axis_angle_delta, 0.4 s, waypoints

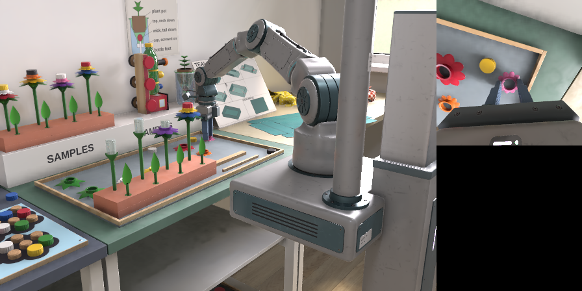R 686 -250 802, -1 0 -100, 38 -92 -1, 33. Base. Camera -442 908 1267, 65 -70 -30, -74 -68 -1

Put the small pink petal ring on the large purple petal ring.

position: -1.5 3.8 6.4; rotation: 0.00 -0.01 -1.00 5.9; gripper: 3.0
base: 0.0 0.0 0.0
